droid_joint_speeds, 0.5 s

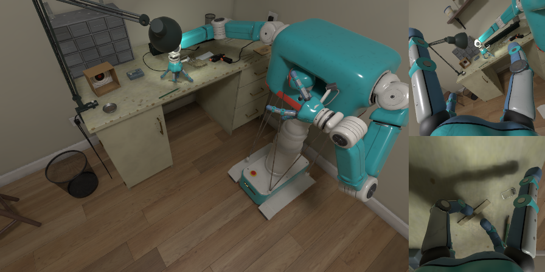R joints 19 76 -16 81 77 -87 -44, 401 -605 764, -1 -1 -100, 71 70 -1, 22, tips 0 -18 111, 93 0 112, 0 18 111, -93 0 112. L joints 34 24 -2 135 -87 70 -97, 342 65 1074, 5 -100 -7, -99 -6 13, 126, tips 0 73 123, 97 0 108, 0 -73 123, -97 0 108. Torso joints 354. Camera 881 372 1540, -37 -52 -77, -82 57 1

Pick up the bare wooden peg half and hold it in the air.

[-0.01, -0.03, -0.01, -0.02, -0.03, 0.03, 0.06, 0.83, 0.000, 0.000, 0.000, 0.000, 0.000, 0.000, 0.000, 0.000, 0.000, 0.000, 0.000, 0.000, 0.00, 0.00, 0.00, 0.00, 0.00, 0.00, 0.00, 0.00, 0.000, 0.000, 0.000, 0.000, 0.000, 0.000, 0.000, 0.000, 0.000, 0.000, 0.000, 0.000, 0.000]
